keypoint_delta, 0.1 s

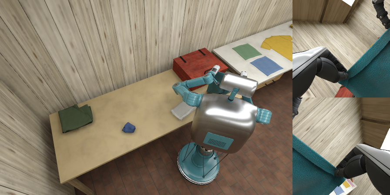R 776 1133 1104, 22 71 66, 25 -70 67, 0, tips 13 36 126, 17 52 126, 5 52 126. L 594 1136 1187, 38 71 59, -41 70 -58, 0, tips 14 -35 125, 18 -49 125, 4 -49 127. Base. Camera 2299, -3 78 62, 100 4 0

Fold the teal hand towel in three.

R503477499503486516500491509t504525490i502484494m500493496 L501477494501489512499487511t503477491i501512495m500509495
